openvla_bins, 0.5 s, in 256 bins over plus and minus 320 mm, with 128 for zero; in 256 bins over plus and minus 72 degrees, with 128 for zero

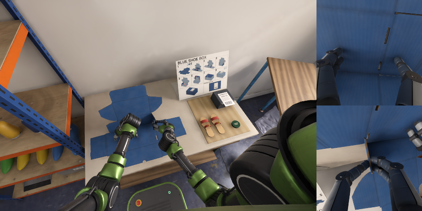R -12 109 953, -52 -24 82, -84 32 -44, 0, tips 0 -6 145, 12 8 146, -12 10 146. L -210 207 958, -1 47 88, -97 22 -13, 121, tips 0 69 146, 12 -69 147, -12 -68 146. Base. Head -16 56. Camera 928, 0 -56 -83

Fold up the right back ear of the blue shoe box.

129 133 129 131 128 128 0 128 128 128 128 128 128 128 128 128 128 128 128 128 128 128 213 128 128 128 128 128 128 128 128 128 128 128 128 128 128
